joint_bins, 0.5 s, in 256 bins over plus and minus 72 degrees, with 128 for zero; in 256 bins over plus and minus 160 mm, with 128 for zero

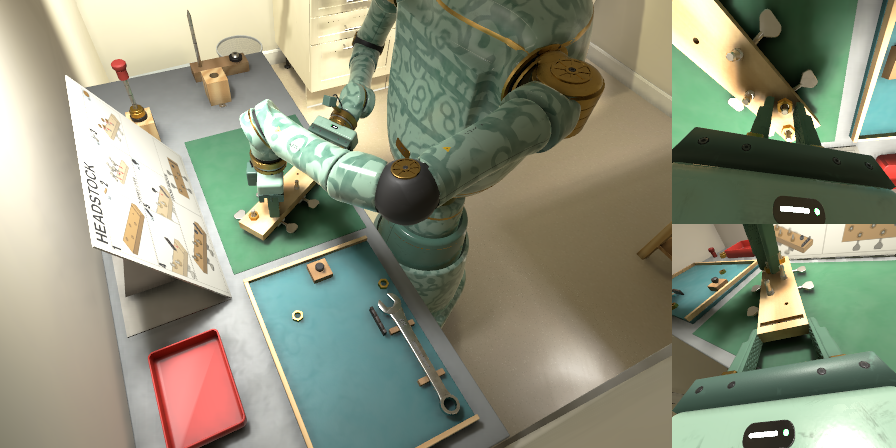R joints -5 37 -47 133 -16 -43 -125, 354 -64 25, 79 51 -34, 54 -84 0, 63. L joints 91 15 -98 86 114 -97 81, 483 34 53, 0 1 -100, 35 94 1, 28. Torso joints 348. Base. Camera 642 603 751, -29 -54 -79, -90 42 5

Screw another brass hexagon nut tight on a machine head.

128 128 128 128 128 128 128 123 129 128 126 128 129 129 142 0 128 128 128 128
